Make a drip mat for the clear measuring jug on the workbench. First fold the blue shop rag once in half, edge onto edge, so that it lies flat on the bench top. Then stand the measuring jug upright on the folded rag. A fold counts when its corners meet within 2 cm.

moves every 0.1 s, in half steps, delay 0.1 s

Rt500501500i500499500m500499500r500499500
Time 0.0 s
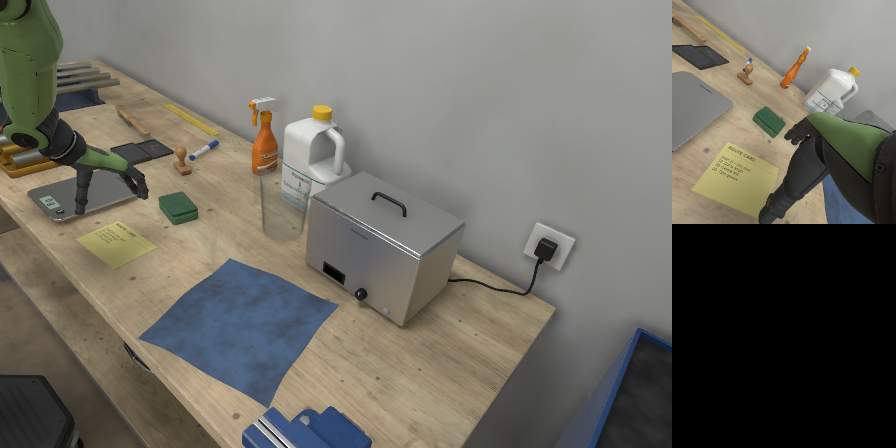C534 R403633449500600500566500575096t515488623i521606624m504606625r487607622e409523397

R508500489502504496500t500509501i500491501m500491500r500491500
R523500469506510489500t500512501i500487501m500488500r500488500
R535502453510516485500t500515501i500487501m500488500r500488500
R540502442509520482500t500513500i500488500m500488500r500488500
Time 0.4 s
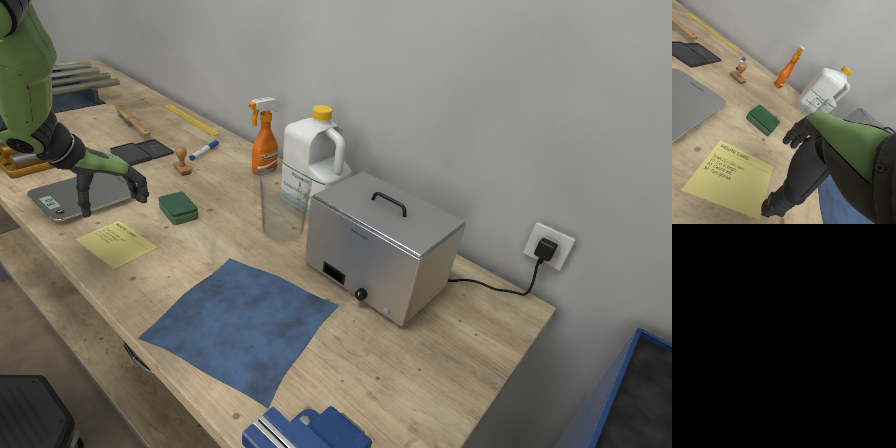C534 R406633445505600502569495572082t515499624i521594625m504596625r488596622e409526389

R540504442508522481500t500512500i500489500m500488500r500488500
R538502450506524480500t500513500i500490500m500488500r500488500
R537504461506526480500t500512500i500489500m500488500r500488500
R540504467503528481500t500510500i500488500m500488500r500488500
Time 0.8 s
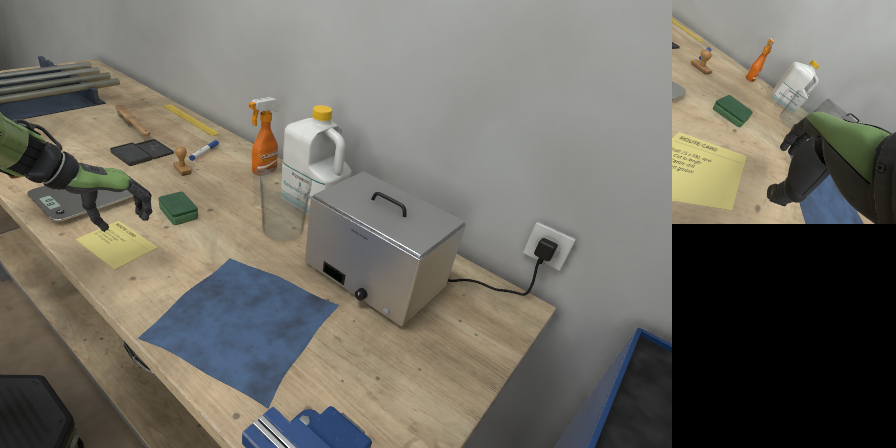C534 R415634434518598506578481560051t515515625i521580626m504581625r488581622e401547358

R546506475502530483500t500508500i500494500m500490500r500493500
R551504489500530484500t500502500i500495500m500495500r500495500
R559502504498532487500t500503500m500497500r500497500
R569496519495534493500t500504499i500495499m500498499
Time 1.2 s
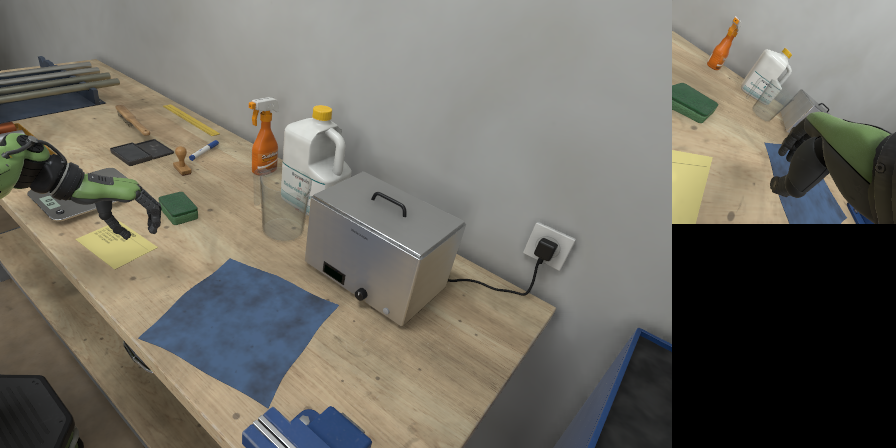C534 R425635429531595502586471542032t515523625i521570626m504570625r488571622e383578344

R582488533491534500500t500500499i500498500m500499500
R595476540490534506500t500501500i500501500
R603464542489532512500i500501500
R604454538488528518500
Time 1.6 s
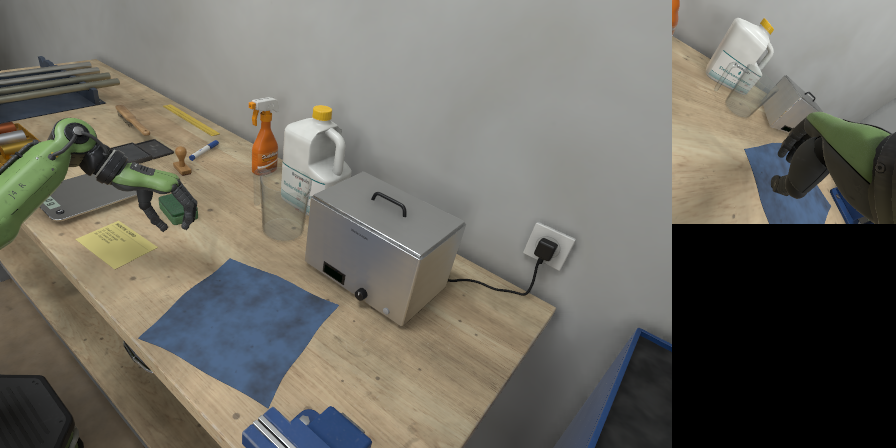C534 R442632436528595489594475521029t515525624i521568625m504568625r488569622e376610365

R601446532489526524500
R592444520491524525500
R570454508495518522500
R546470500497512514500
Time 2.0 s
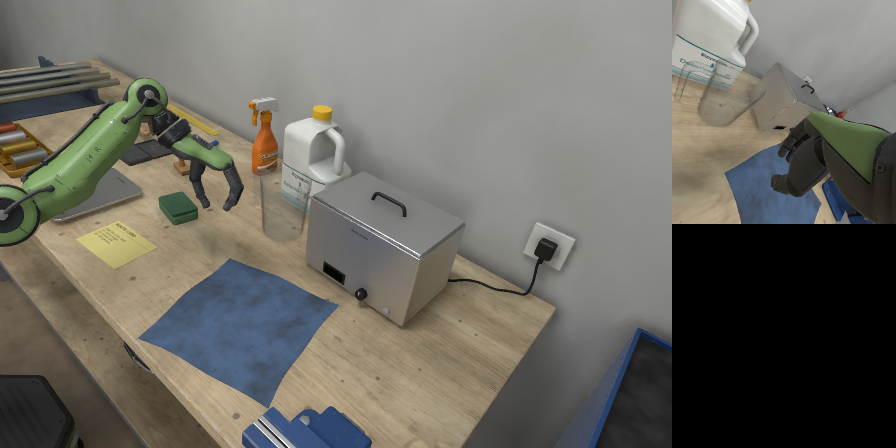C534 R461622442508598479600493505028t515526624i521568625m504568625r488569622e389610396

R521486495499506506500
hold
hold
R501498498
